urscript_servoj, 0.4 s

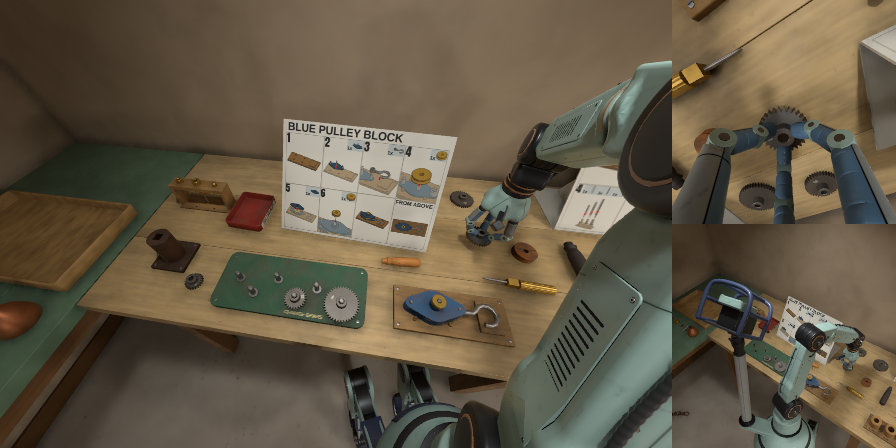R joints 36 11 107 9 53 -53, 359 -252 64, 0 0 -100, 98 22 0, 18, tips 0 -18 145, 15 9 145, -14 8 145. Torso joints 114. Base. Camera 66 196 557, 62 -12 -78, -19 -98 0
servoj([0.6225, 0.1869, 1.8596, 0.1534, 0.9276, -0.9277])
rq_move(222)
set_thumb([0.000, -0.018, 0.145])
set_index([0.015, 0.009, 0.145])
set_middle([-0.014, 0.008, 0.145])
set_torso([0.114])
set_base([0.000, 0.000, 0.0000])

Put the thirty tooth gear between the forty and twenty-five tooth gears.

servoj([0.6162, 0.1684, 1.8617, 0.1500, 0.9436, -0.9174])
rq_move(249)
set_thumb([0.000, 0.006, 0.131])
set_index([-0.014, -0.008, 0.123])
set_middle([0.014, -0.008, 0.124])
set_base([0.000, 0.000, -0.0001])
